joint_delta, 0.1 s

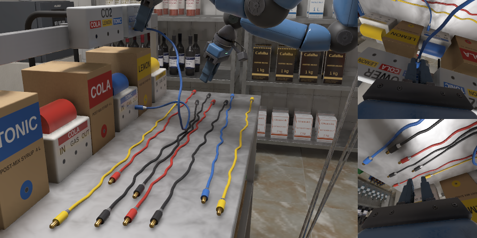R joints 2 -5 110 -6 -81 15, 493 -253 101, 41 -12 -91, 29 96 0, 21. L joints -26 36 87 -4 -96 27, 649 -49 285, 43 -14 -89, 0 99 -15, 12. Torso joints 753. Base. Camera 263 974 364, 24 -92 -31, -97 -26 0

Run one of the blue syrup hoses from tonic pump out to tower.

R500503495500501500501 L502505489498514499488 B500500500
